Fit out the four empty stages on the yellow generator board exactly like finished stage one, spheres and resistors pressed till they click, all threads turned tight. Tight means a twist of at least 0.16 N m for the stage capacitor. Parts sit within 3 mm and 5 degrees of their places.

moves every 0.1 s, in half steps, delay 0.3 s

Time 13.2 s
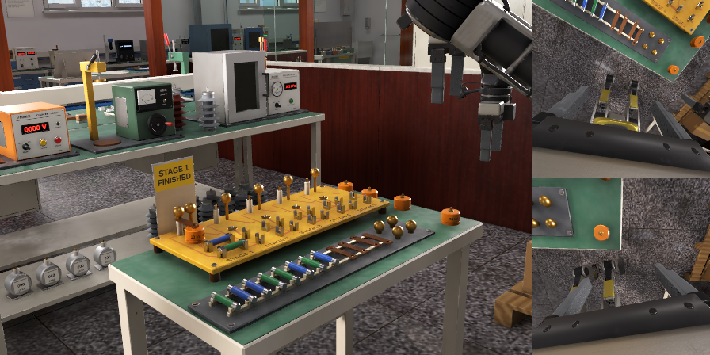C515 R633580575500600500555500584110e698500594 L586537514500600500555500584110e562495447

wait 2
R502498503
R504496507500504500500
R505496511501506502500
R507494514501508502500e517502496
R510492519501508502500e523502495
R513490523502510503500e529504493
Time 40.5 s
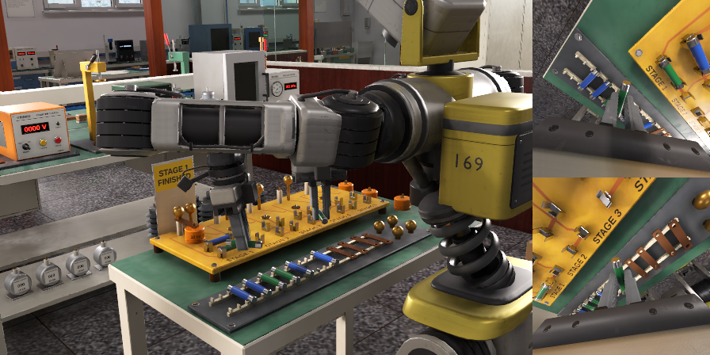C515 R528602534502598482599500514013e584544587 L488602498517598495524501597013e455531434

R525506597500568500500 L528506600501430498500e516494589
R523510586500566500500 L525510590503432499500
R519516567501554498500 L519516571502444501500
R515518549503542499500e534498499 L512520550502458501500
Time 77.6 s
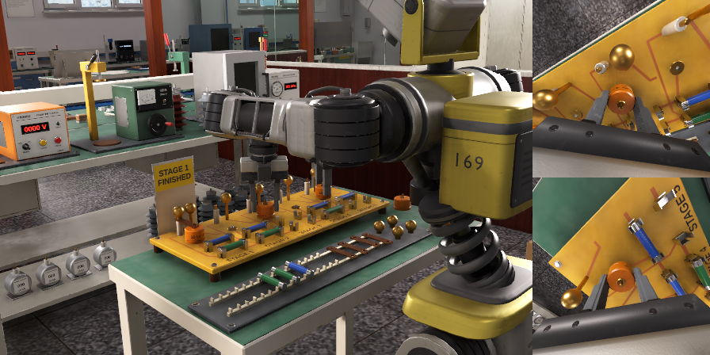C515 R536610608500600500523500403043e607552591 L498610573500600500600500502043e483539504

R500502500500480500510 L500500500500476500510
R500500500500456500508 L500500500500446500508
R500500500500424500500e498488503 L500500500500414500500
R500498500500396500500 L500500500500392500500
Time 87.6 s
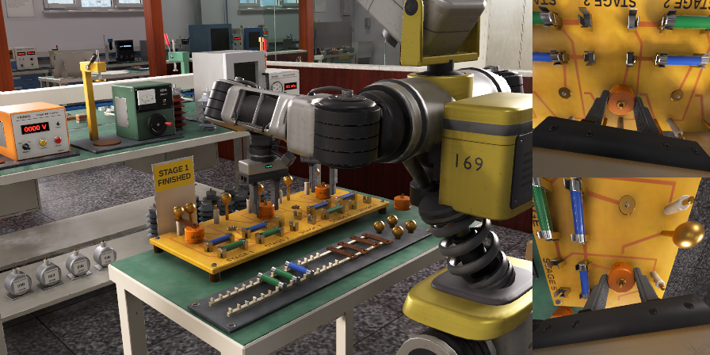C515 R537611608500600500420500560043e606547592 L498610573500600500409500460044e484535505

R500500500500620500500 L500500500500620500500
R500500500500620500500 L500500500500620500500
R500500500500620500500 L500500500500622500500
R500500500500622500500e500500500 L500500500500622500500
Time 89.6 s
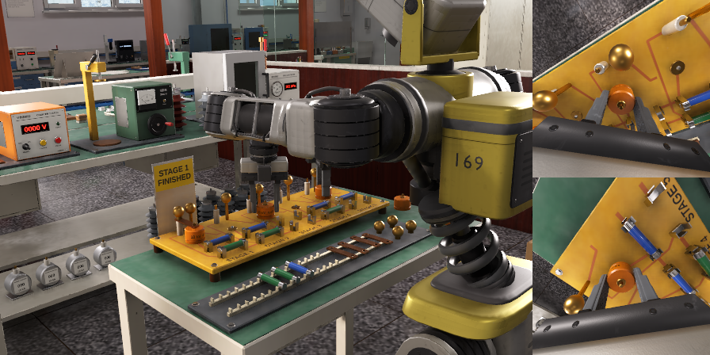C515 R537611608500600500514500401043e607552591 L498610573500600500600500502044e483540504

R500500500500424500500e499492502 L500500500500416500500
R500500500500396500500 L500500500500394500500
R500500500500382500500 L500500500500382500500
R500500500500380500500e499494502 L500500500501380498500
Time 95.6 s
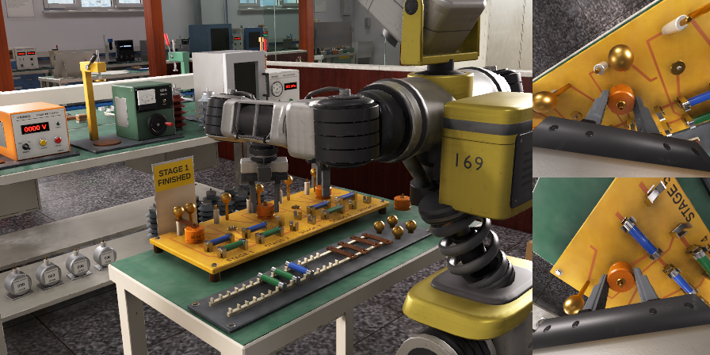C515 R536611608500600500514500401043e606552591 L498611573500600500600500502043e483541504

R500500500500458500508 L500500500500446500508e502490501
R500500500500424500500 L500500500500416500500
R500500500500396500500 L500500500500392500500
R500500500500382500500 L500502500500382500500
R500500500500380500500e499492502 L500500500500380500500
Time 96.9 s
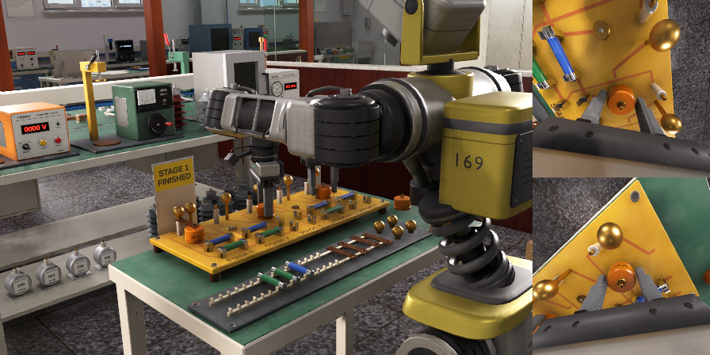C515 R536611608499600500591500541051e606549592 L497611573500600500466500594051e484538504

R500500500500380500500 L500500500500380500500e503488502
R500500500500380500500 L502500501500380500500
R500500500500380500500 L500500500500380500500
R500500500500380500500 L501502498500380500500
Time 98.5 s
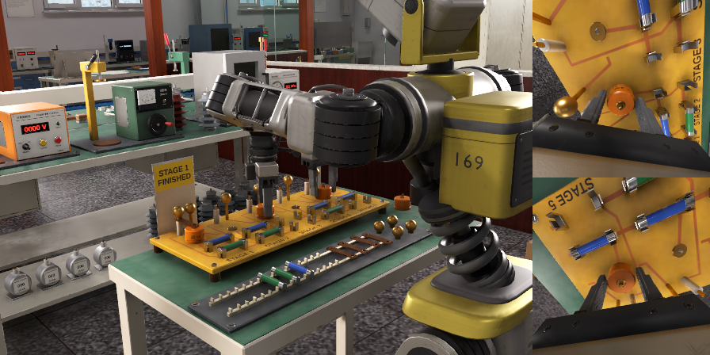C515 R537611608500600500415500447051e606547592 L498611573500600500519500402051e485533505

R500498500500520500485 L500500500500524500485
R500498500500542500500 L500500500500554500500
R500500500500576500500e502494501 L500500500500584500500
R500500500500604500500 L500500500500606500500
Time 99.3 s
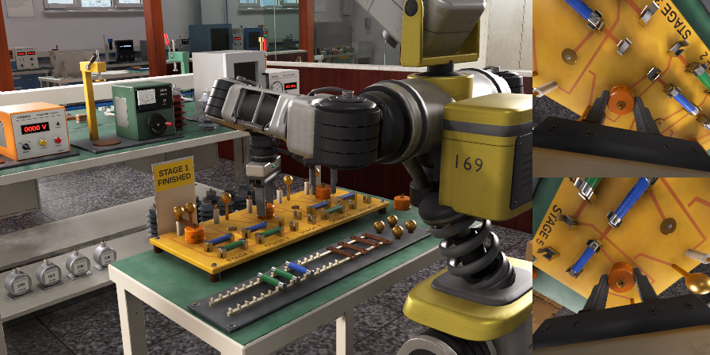C515 R537611608500600500400500498043e606546592 L498611573500600500453500412043e485535505

R500500500500622500500 L500500500500620500500
R500500500500622500500 L500500500500620500500
R500500500500620500500 L500500500500620500500
R500500500500620500500 L500500500500622500500
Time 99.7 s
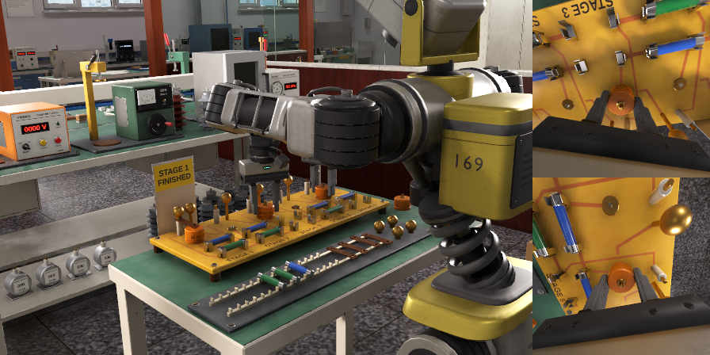C515 R536611608500600500435500576043e606547592 L498611573500600500402500481043e484537505

R500500500500620500500e500498500 L500500500500622500500e497500501
R500500500500620500500 L500500500500620500500
R500500500498622499500 L500500500500620500500
R500500500498622499500 L500500500500620500500
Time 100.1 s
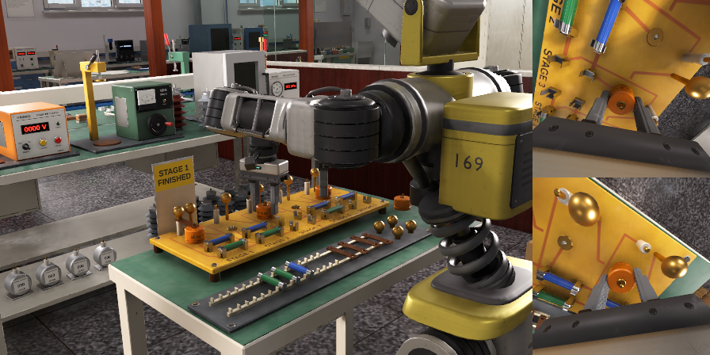C515 R536611608500600500518500598043e606549592 L497611573500600500423500564043e484538504

R500500500500620500500 L500500500500620500500
R500500500500620500500e500500500 L500500500500622500500
R500500500498620499500 L500500500500622500500
R500500500500622500500 L500500500500620500500
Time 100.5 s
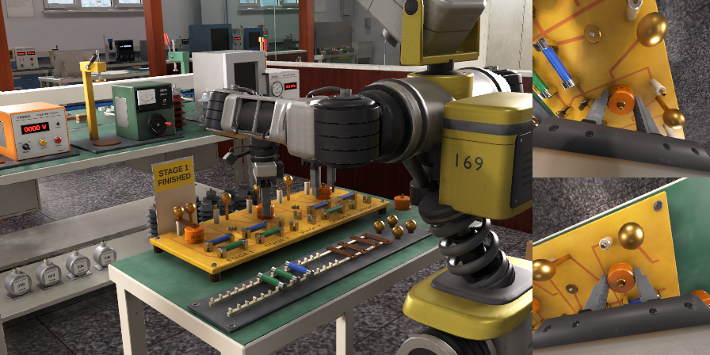C515 R537611608500600500588500548043e606550592 L497611573500600500501500600043e484539504

R500500500500622500500 L500500500500620500500
R500500500500620500500e498506499 L500500500500618500500
R500500500500620500500 L500500500500598500500
R500500500500618500500 L501500498499576502500
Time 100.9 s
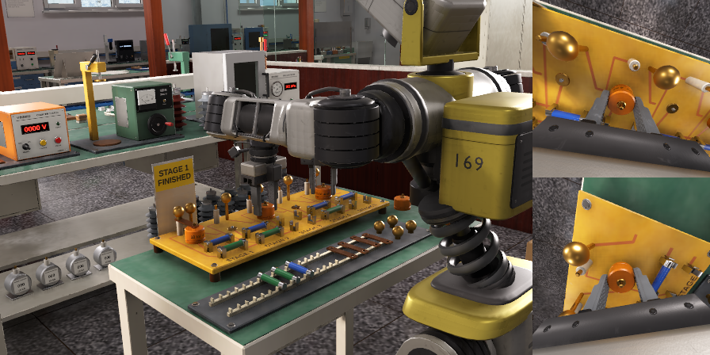C515 R537611608500600500593500462043e606550591 L497611573500600500578500563043e483540504

R500500500500594500500e500502500 L499500497499544502500
R500500500500566500500 L501500498500522500500
R500500500500538500500 L500500500
hold
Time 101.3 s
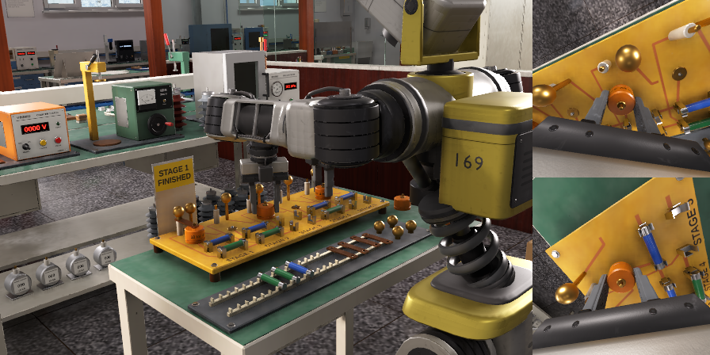C515 R537611608500600500536500407044e606552591 L498611573500600500600500508044e483541504

hold
hold
R502500501500506500510 L500500500500506500510
L500500500500506500509
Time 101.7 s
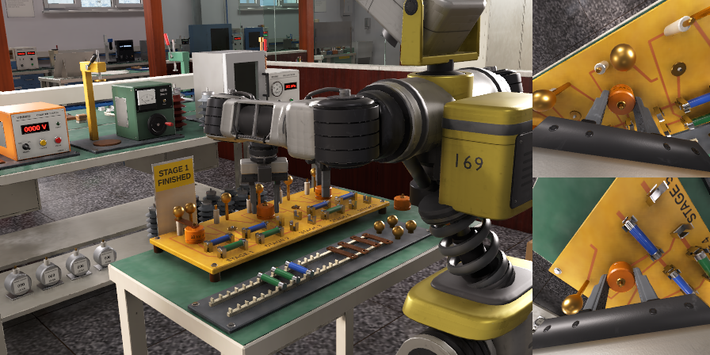C515 R536611608500600500517500401043e606552591 L498611573500600500600500504043e483541504

hold
hold
R498492499 L500492500
R500480500 L500480500
R500468500 L500468500
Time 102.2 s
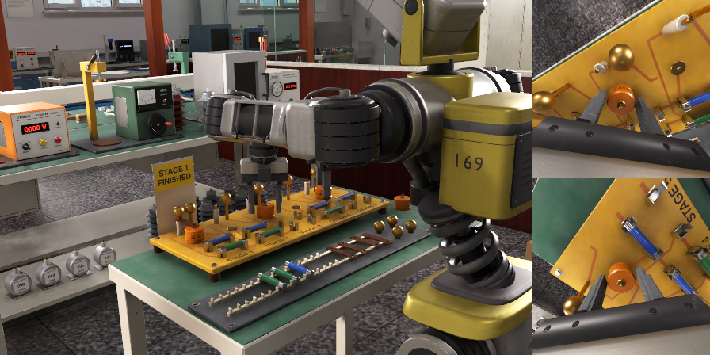C515 R537611608500600500515500401053e607552591 L498611573500600500600500502052e483541504

R500462500 L500462500
R504460483498488499500 L502460482500496500500
R515462457500468500500 L510464454497488501500
R526472428500444500475 L516470424496480499475e453460455
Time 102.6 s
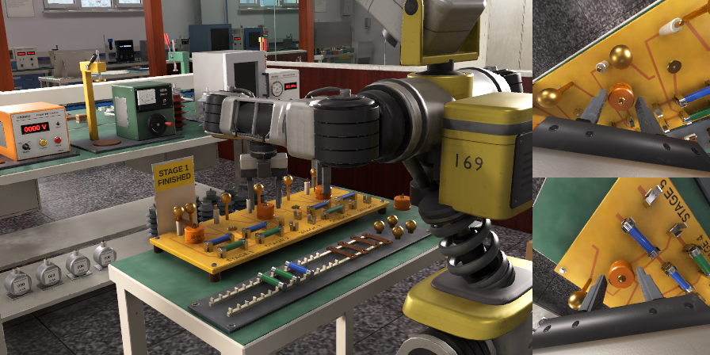C515 R537607608500600500514500401053e607551591 L498607573500600500600500501052e483539503

R532484408500422500500e540488501 L522482401493474500500e447466444
R537494397498410499500 L524492388491470499500e449474440
R538500395498406499500 L525498383491468496500
R539508394498404499500 L525504383491468496500
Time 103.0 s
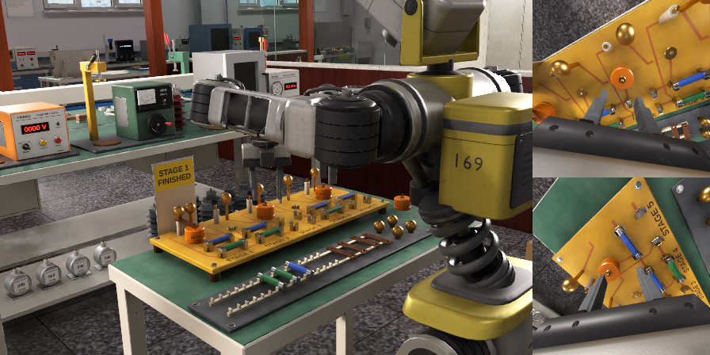C515 R539600602500600500530501404053e611548592 L499600567500600499600500507047e476532498

R538510392500404500500 L526508384491468496500
R538516392500406500500 L526514384492468497500
R537522394498406499500e494508498 L526518384492468497500
R534528402499404497500e487510501 L525524393491468496500
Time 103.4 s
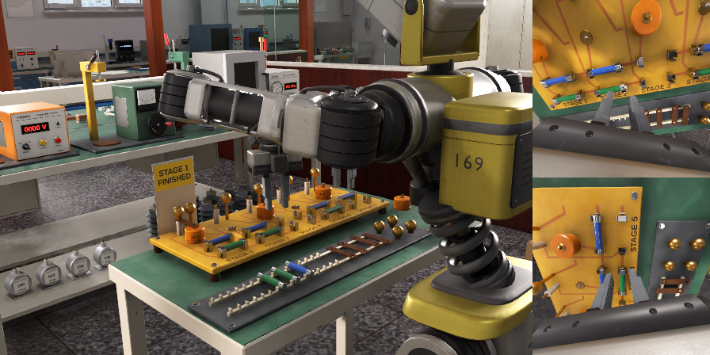C515 R547599578500600500587501450028e618548592 L505599540502600494595500531027e466528484

R529532413498404499500e481516499 L523530404492466494500
R524538429498416499500e480520498 L519534423493470495500
R517538451498434499500 L514534444493476495500
R510532471498454499500 L508532467495484497500
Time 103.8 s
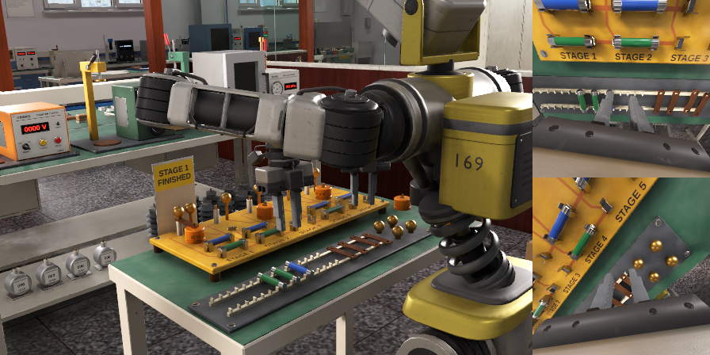C515 R555604556500600501598500518028e618550591 L511602516506599490585500552027e459529471

R505524486500476500500 L503524485
R502516497500490500500 L502516494498498499500
hold
hold
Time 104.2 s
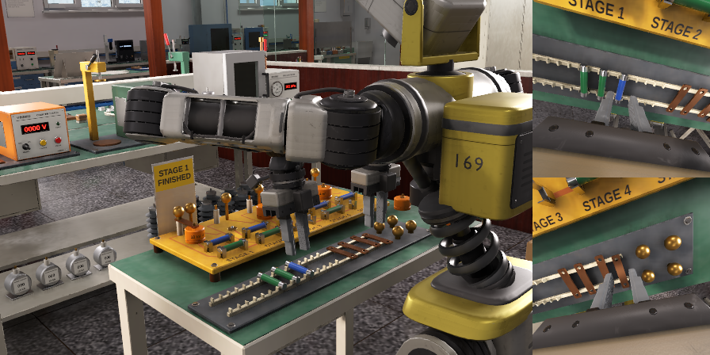C515 R559611545500600500577500564028e615554591 L514609504511599488574500567027e457533464

hold
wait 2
R499510497 L500512500
R498520496 L501524498
R499526497 L501530498
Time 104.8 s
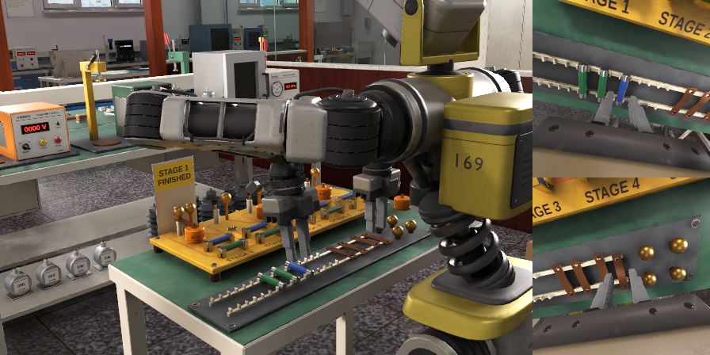C515 R560613544500600500574500567028e615555591 L514611503512598487574500568027e456534464

R501524498 L500528500e502508508
R501518498 L500520500
R498512499 L500514500
L500508500
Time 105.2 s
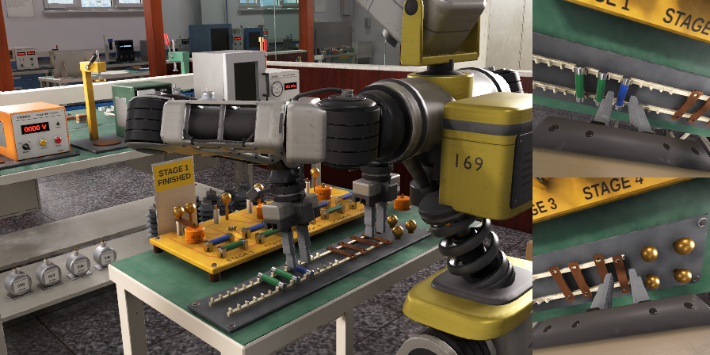C515 R559616544500600500574500567028e614557590 L514615503512598487574500568027e457537465

R500514500 L499504502
hold
R500514500501500498473 L500500500500500500473
hold
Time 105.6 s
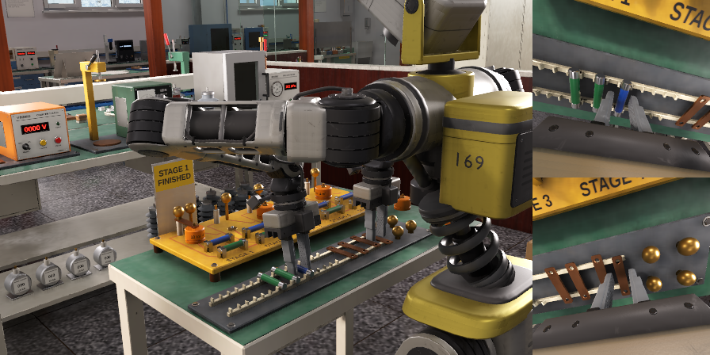C515 R559618544499600500574500567027e615557590 L514619503512598487574500568027e457538466

L499500502
R503514502499502497500
hold
hold
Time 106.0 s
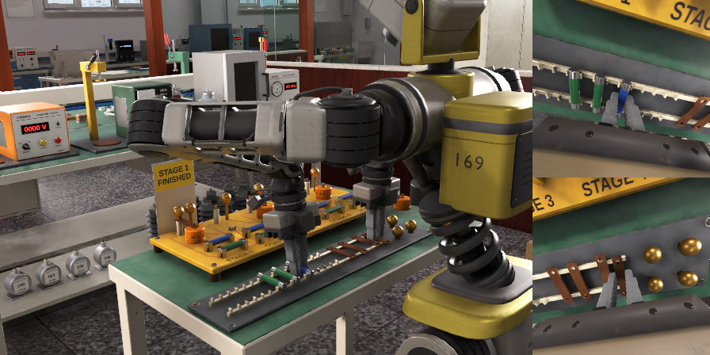C515 R559618543499600500574501567015e615557590 L514619503512598487574500568013e457538466

R503498502 L500484500
R501480506 L501468503500498500500
R494452520 L499452519500484500500
R486434534 L500448532500472500500
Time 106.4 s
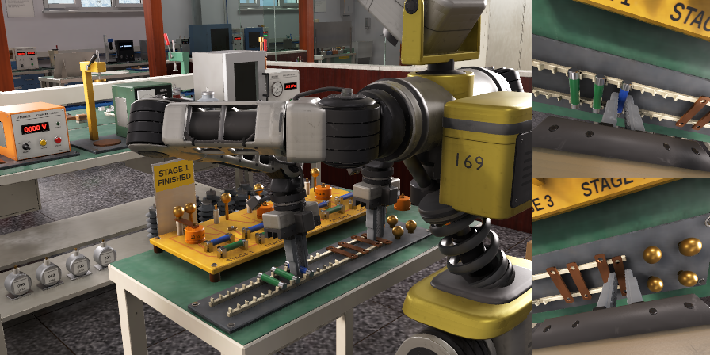C515 R559618543499600499574502567015e615557590 L514619503512598487574500568013e457538466

R488454528 L501468527500478500500
hold
hold
L500500500
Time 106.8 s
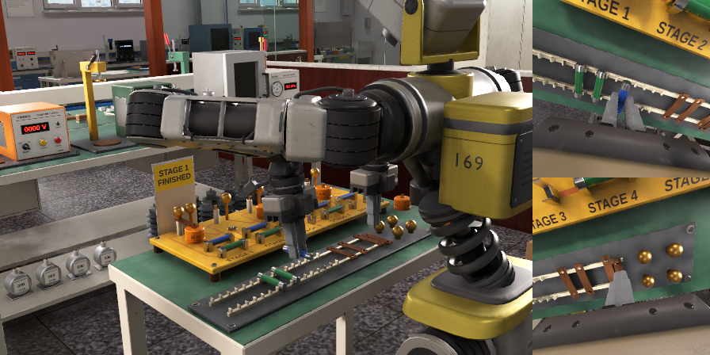C515 R558609547500600500575501567000e616553591 L514610506513598489566500575013e457533466

R500500500
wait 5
R500500500500500500540
R500500500500500500540
R500500500500500500538
hold
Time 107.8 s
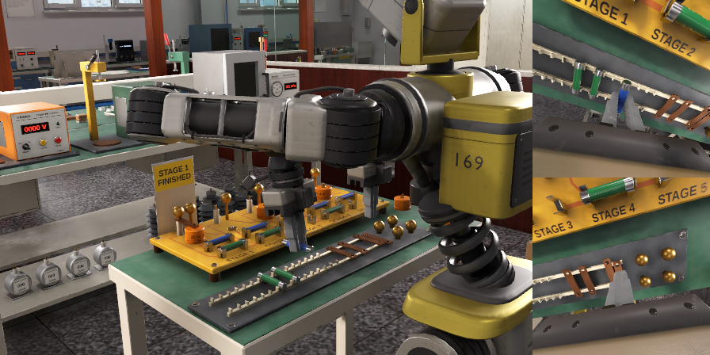C515 R557607549500600500575500567000e616551591 L514609508514598489563500577013e457533466

hold
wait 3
R498502496500476500540
R497502491500450500540
R495502487500424500536
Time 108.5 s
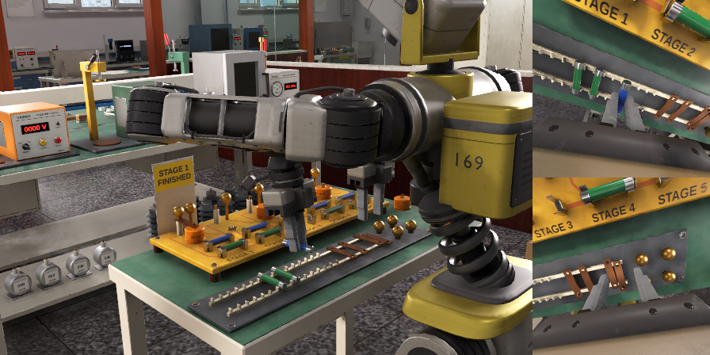C515 R557607549500600500575500567045e616551591 L514609508514598489563500577013e457533466

R494504481500406500500
R491508477500398500500
R491510477502398501500e468494500
R492512480502398501500e473494501
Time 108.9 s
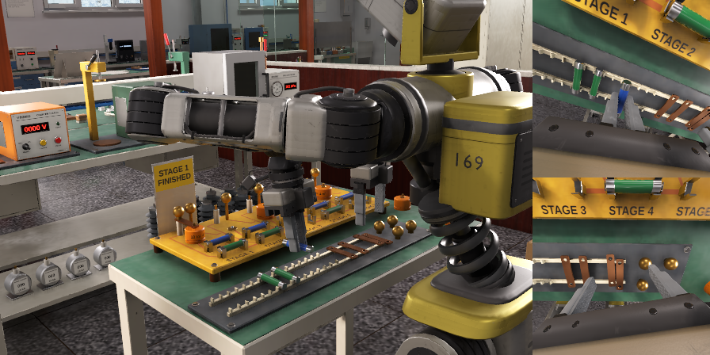C515 R557608547500600500549500587092e614551591 L514609508514598489563500577013e457533466

R494514481500400500500e476494500
R496516488498416499500
R499514494500436500500
R498510499500460500500
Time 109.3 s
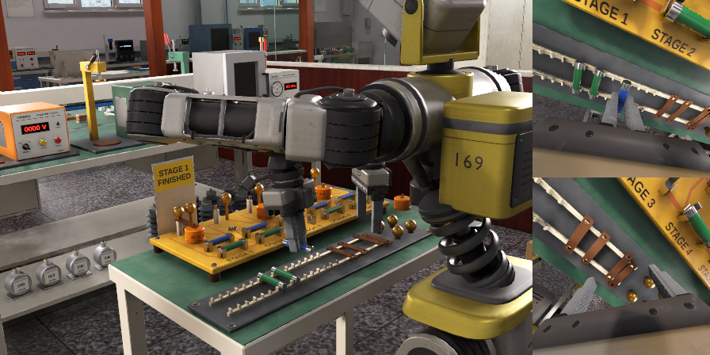C515 R555610542500600500476499597092e607550591 L514609508514598489563500577013e457533466

R498506499500482500500
R500502500500494500500
hold
hold
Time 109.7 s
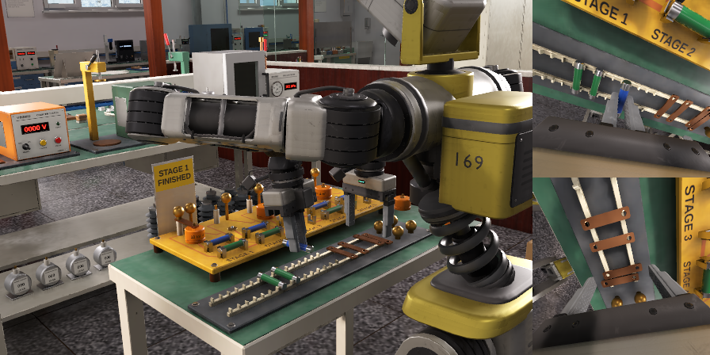C515 R554612541500600500435500576092e605550591 L514609508514598489563500577013e457533466

hold
hold
R500512500
R500522500
R500526500
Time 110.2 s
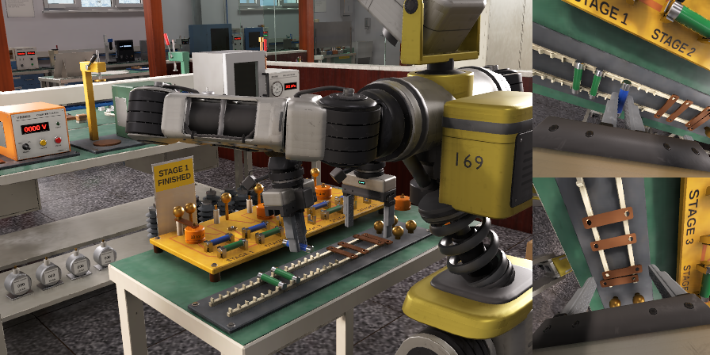C515 R554613541500600500431500572092e605550591 L514609508514598489563500577013e457533466

R500524500
R500518500
R500512500
R500506500
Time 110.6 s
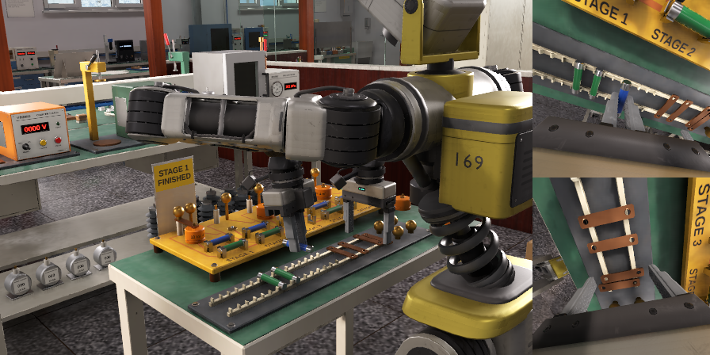C515 R554617541500600500431500572092e605552591 L514609508514598489563500577013e457533466

R500504500
hold
hold
R500500500500500500460
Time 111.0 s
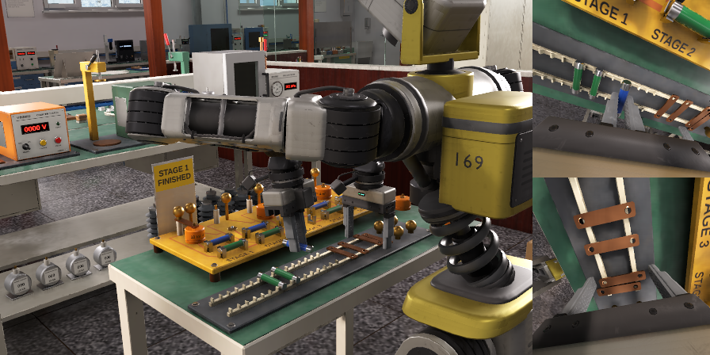C515 R554619541500600500431500572092e605554591 L514609508514598489563500577013e457533466

R500500500500500500460
R500500500500500500460
R500500500500500500490
R500500500500500500490
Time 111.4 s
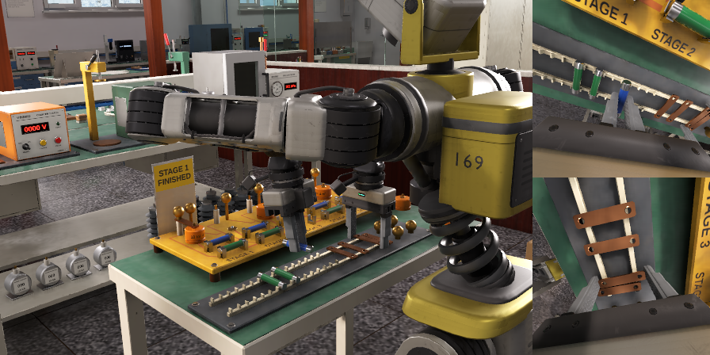C515 R554620541500600500431500572077e605554591 L514609508514598489563500577013e457533466

R500500500500500500490
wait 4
R498496499
R495492497500502500500
R489492488
R485496483500504500500
R485500483
R488504489
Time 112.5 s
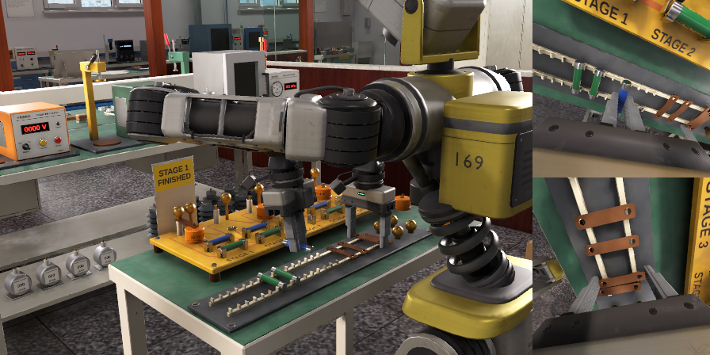C515 R554619541500600500431500572077e605554591 L514609508514598489563500577013e457533466

R493506495
R498506499
hold
hold
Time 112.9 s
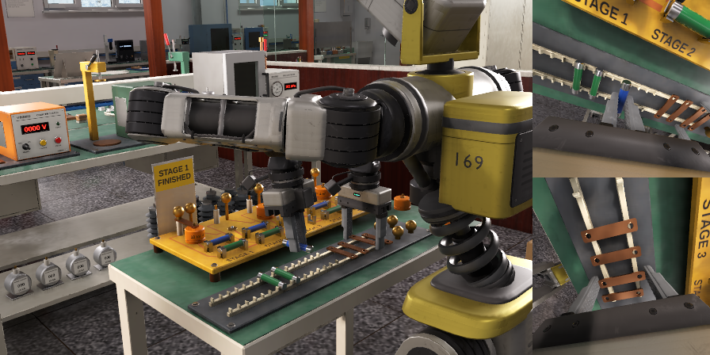C515 R551619537500600500433500574077e600555590 L514609508514598489563500577013e457533466

hold
R500500500500502500513
hold
hold
hold
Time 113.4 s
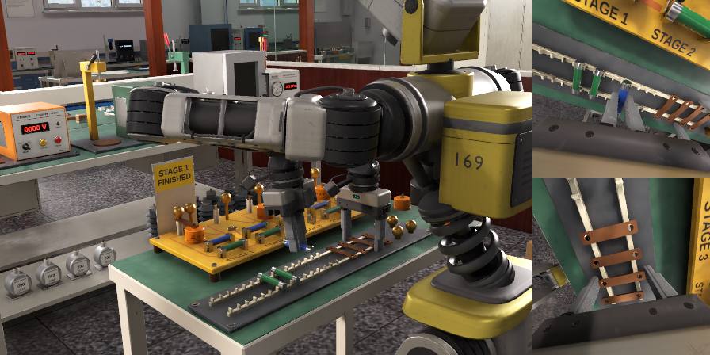C515 R551620537500600500433500574077e599555589 L514609508514598489563500577013e457533466

R500492500 L500498510500490500500
R500478500 L499494526500474500500
R502470501500512500500 L500490549500456500500
R505472503500534500500 L499486572500440500500
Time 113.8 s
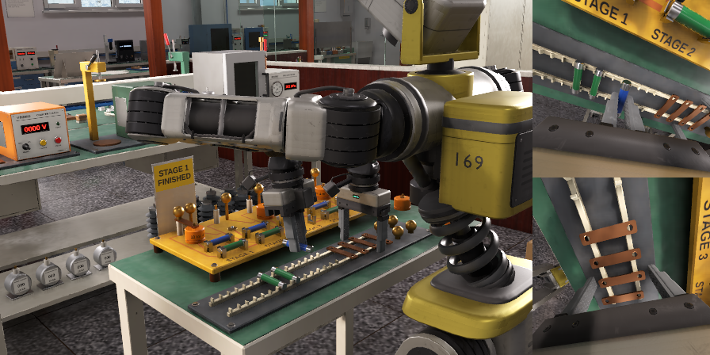C515 R551620537500600500433500575090e599556589 L514609508514598489563500577013e457533466

R509478508500560500460e514490505 L499482594500430500500
R516482511500584500460 L497480610500426500500
R520486514500596500460 L498480620502426501500
R523492516500600500500 L496482621502426501500e536490564
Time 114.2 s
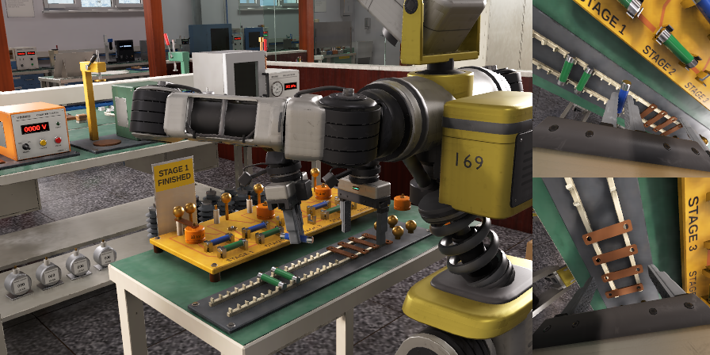C515 R551614537500600500442500582090e600554590 L514607518516598493537500593013e458533470

R522498518500602500500 L497488617502428501500e541492564
R522502518500602500460 L497496607502428501500e539500556
R518504512500592500478 L496506590503434499500e538504551
R512506508500574500500 L495516567503446499500
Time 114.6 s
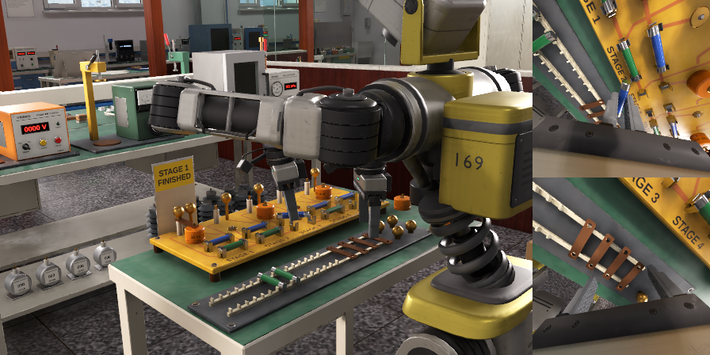C515 R555611540500600500496500600088e606554591 L513603539517598501490501600013e464532483

R507506505500550500500 L495520543502464501500
R503506502500526500500 L497520522500480500500
R502504501500510500500 L499514509500492500500
R500502500500504500500
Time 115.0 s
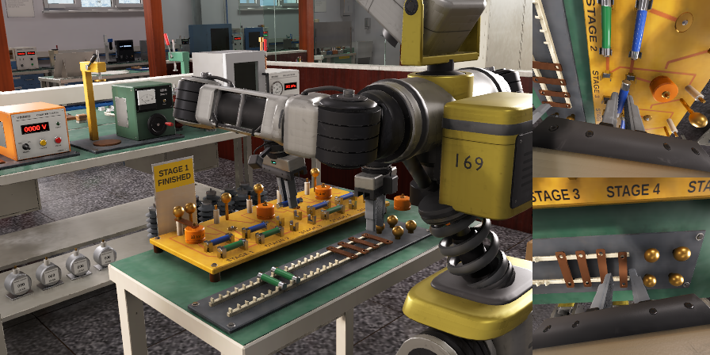C515 R559612543500600500566500576028e613556590 L512604561514598510440500580013e472532493

hold
hold
hold
hold
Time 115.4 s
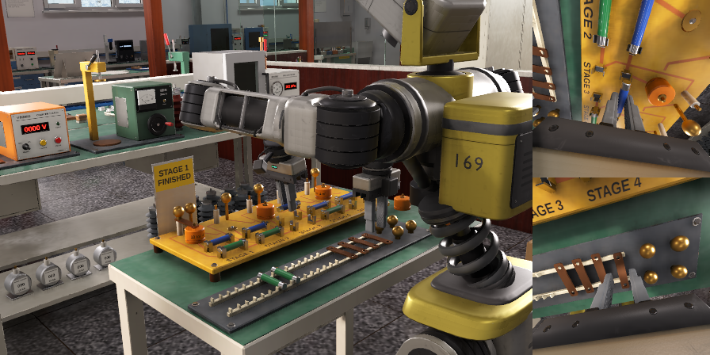C515 R559613543500600500575500566028e614557590 L512607564513598511433500574013e474534495

R500512500 L500510500
R500522500 L500520500
R500526500 L501522498
R500522500 L500518500
R500518500 L500516500502500501500
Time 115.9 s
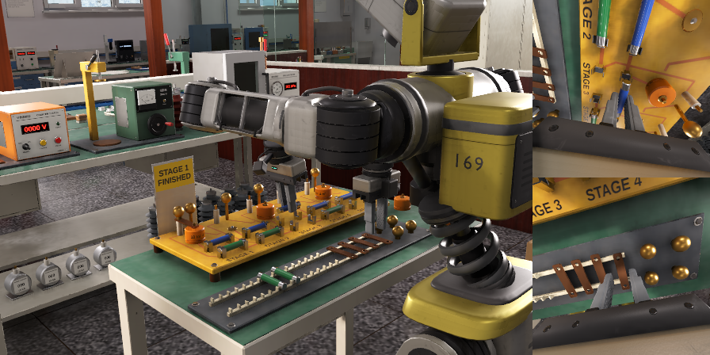C515 R559614543500600500575500567028e614558590 L512608564513598511433500574013e474534495

R500512500 L500516500
R500508500 L501520498
L499526497
L499524497
